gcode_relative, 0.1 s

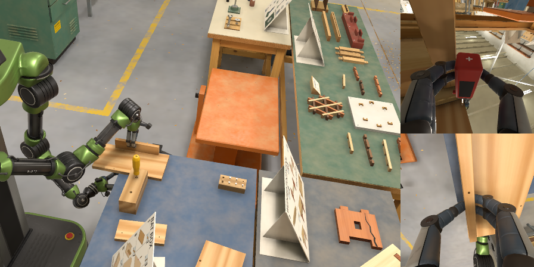R 453 315 835, 0 -11 -99, 0 -99 11, 9, tips 0 -10 142, 12 16 146, -12 16 145. L 401 311 588, 90 33 30, -34 94 1, 35, tips 0 27 145, 12 -26 146, -12 -26 146. Base. Camera 873 -1064 2108, -6 77 -64, 98 16 9

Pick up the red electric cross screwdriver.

T1 G91 G1 X0.0 Y0.0 Z0.0 A0.0 B0.0 C0.0 S0.0
T2 G91 G1 X0.0 Y0.0 Z0.0 A0.0 B0.0 C0.0 S20.2
